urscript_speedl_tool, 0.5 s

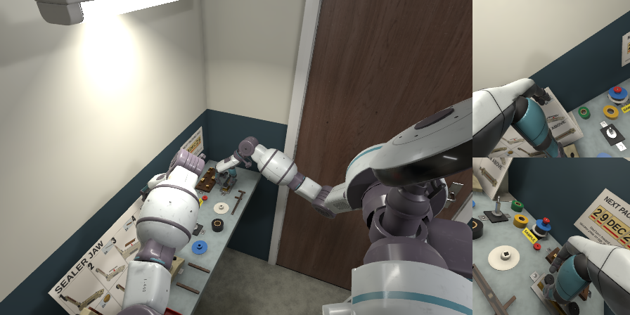R -47 967 1063, 0 100 0, -100 0 3, 16, tips 21 32 154, 23 84 155, 8 54 93. L -243 733 693, 0 100 0, 94 0 -34, 119, tips 21 14 152, 30 -130 154, 6 -130 154. Base. Camera 1884, 1 60 80, 100 -1 0

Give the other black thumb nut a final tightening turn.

speedl(in_tool([0.026, -0.038, 0.002, 0.00, 0.00, 0.00]), a=5) # right
rq_move(222) # right
set_thumb([0.002, 0.003, 0.000]) # right
set_index([0.000, -0.002, 0.000]) # right
set_middle([0.000, 0.000, 0.000]) # right
speedl(in_tool([0.000, 0.000, 0.000, 0.00, 0.00, 0.00]), a=5) # left
rq_move(0) # left
set_thumb([0.000, 0.000, 0.000]) # left
set_index([0.000, 0.000, 0.000]) # left
set_middle([0.000, 0.000, 0.000]) # left
set_base([0.000, 0.000, 0.000])
